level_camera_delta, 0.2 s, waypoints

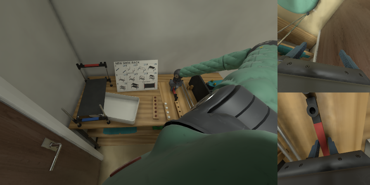R 349 821 724, 0 100 0, -100 0 -4, 28. L -302 956 -183, -25 87 42, -90 -5 -44, 110. Base. Head -38 50. Camera 1653, 0 77 64, 100 0 0

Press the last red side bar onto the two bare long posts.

R500500500500500500472 L500500500500500500500 B500500500 E501500
